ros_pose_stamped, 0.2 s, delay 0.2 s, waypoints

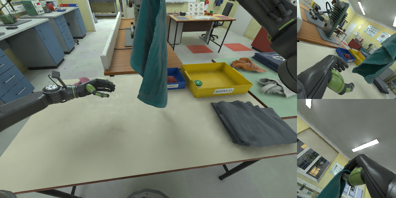R 549 41 600, -10 97 -20, -2 20 98, 0, tips 17 42 123, 22 56 126, 4 54 123, -13 50 122, -28 53 109. L 501 257 172, -7 -96 -25, -100 7 -3, 50, tips 15 -14 124, 21 -79 126, 4 -79 125, -12 -80 122, -28 -82 109. Base. Head 8 44. Camera 104 13 529, 71 10 -70, 14 -99 0
right_pose: {position: {x: 0.5485, y: 0.0414, z: 0.6004}, orientation: {x: 0.038, y: -0.774, z: -0.631, w: 0.033}}
right_gripper: {position: 0.0000}
right_thumb: {thumb_x: 0.0170, thumb_y: 0.0423, thumb_z: 0.1228}
right_index: {index_x: 0.0215, index_y: 0.0563, index_z: 0.1256}
right_middle: {middle_x: 0.0038, middle_y: 0.0537, middle_z: 0.1230}
right_ring: {ring_x: -0.0125, ring_y: 0.0503, ring_z: 0.1218}
right_little: {little_x: -0.0280, little_y: 0.0525, little_z: 0.1088}
left_pose: {position: {x: 0.5011, y: 0.2565, z: 0.1717}, orientation: {x: 0.533, y: -0.586, z: 0.423, w: 0.441}}
left_gripper: {position: 0.0499}
left_thumb: {thumb_x: 0.0149, thumb_y: -0.0143, thumb_z: 0.1244}
left_index: {index_x: 0.0212, index_y: -0.0792, index_z: 0.1255}
left_middle: {middle_x: 0.0036, middle_y: -0.0793, middle_z: 0.1254}
left_ring: {ring_x: -0.0122, ring_y: -0.0798, ring_z: 0.1219}
left_little: {little_x: -0.0276, little_y: -0.0819, little_z: 0.1094}
base: {forward: 0.0000, left: 0.0000, turn_left: 0.000}
head: {pan: 0.138, tilt: 0.768}

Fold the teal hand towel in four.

right_pose: {position: {x: 0.5485, y: 0.0415, z: 0.6006}, orientation: {x: 0.038, y: -0.774, z: -0.631, w: 0.033}}
right_thumb: {thumb_x: 0.0170, thumb_y: 0.0544, thumb_z: 0.1174}
right_index: {index_x: 0.0200, index_y: 0.0463, index_z: 0.1219}
right_middle: {middle_x: 0.0040, middle_y: 0.0523, middle_z: 0.1225}
left_pose: {position: {x: 0.5008, y: 0.2565, z: 0.1723}, orientation: {x: 0.533, y: -0.589, z: 0.422, w: 0.437}}
left_gripper: {position: 0.0497}
left_thumb: {thumb_x: 0.0149, thumb_y: -0.0140, thumb_z: 0.1244}
left_index: {index_x: 0.0212, index_y: -0.0790, index_z: 0.1255}
left_middle: {middle_x: 0.0036, middle_y: -0.0791, middle_z: 0.1253}
left_ring: {ring_x: -0.0122, ring_y: -0.0796, ring_z: 0.1219}
left_little: {little_x: -0.0277, little_y: -0.0823, little_z: 0.1094}
base: {forward: 0.0000, left: -0.0001, turn_left: -0.001}
head: {pan: 0.138, tilt: 0.769}
